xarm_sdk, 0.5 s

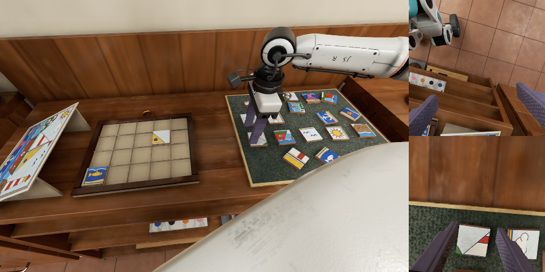R 381 -349 52, 1 0 -100, 89 -46 1, 63. L 279 359 284, 0 0 -100, 0 100 0, 128. Base. Head -30 50. Camera 136 -39 465, 56 -32 -77, -50 -87 0
right.set_servo_cartesian([381.1, -349.3, 52.4, 179.3, -0.2, 62.4])
right.set_gripper_position(418)
left.set_servo_cartesian([279.2, 359.0, 283.8, -179.9, 0.0, -179.9])
left.set_gripper_position(850)
base.move(0.0, 0.0, 0.0)
head.move(-29.9, 49.9)

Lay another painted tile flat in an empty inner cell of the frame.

right.set_servo_cartesian([366.3, -373.8, 45.1, 179.5, 0.2, 62.1])
left.set_servo_cartesian([279.5, 359.3, 283.6, -179.9, 0.1, -179.9])
base.move(0.0, -0.1, 0.0)
head.move(-29.7, 49.8)
